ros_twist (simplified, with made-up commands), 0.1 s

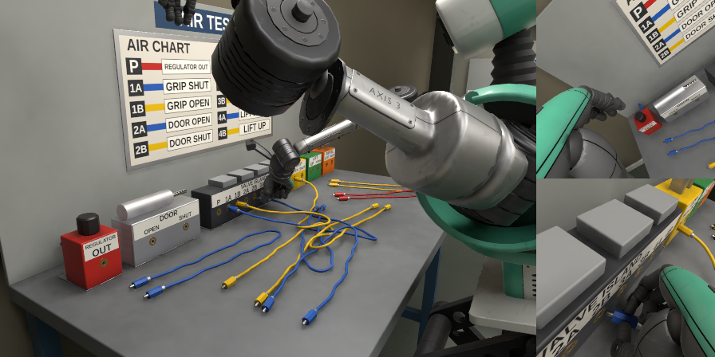R 662 -186 24, 37 13 -92, 29 -96 -1, 1, tips 18 35 106, 18 57 108, 7 44 69, -10 40 62, -21 39 56. L 470 239 487, 0 0 -100, -100 0 0, 96, tips 15 12 123, 21 -106 124, 4 -106 125, -13 -107 122, -28 -104 102. Base. Camera 39 727 404, 54 -80 -27, -83 -56 0

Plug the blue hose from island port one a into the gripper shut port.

right_twist: {linear: {x: -0.001, y: -0.003, z: 0.034}, angular: {x: 0.00, y: 0.00, z: 0.00}}
right_gripper: {position: 0.000}
right_thumb: {thumb_x: 0.000, thumb_y: 0.000, thumb_z: 0.000}
right_index: {index_x: 0.000, index_y: 0.000, index_z: 0.000}
right_middle: {middle_x: 0.000, middle_y: 0.001, middle_z: -0.019}
right_ring: {ring_x: 0.000, ring_y: -0.001, ring_z: -0.012}
right_little: {little_x: 0.000, little_y: 0.010, little_z: -0.011}
left_twist: {linear: {x: 0.000, y: 0.000, z: 0.000}, angular: {x: 0.00, y: 0.00, z: 0.00}}
left_gripper: {position: 0.096}
left_thumb: {thumb_x: 0.000, thumb_y: 0.000, thumb_z: 0.000}
left_index: {index_x: 0.000, index_y: 0.000, index_z: 0.000}
left_middle: {middle_x: 0.000, middle_y: 0.000, middle_z: 0.000}
left_ring: {ring_x: 0.000, ring_y: 0.000, ring_z: 0.000}
left_little: {little_x: 0.000, little_y: 0.000, little_z: 0.000}
cmd_vel: {linear: {x: 0.000, y: 0.000}, angular: {z: 0.00}}
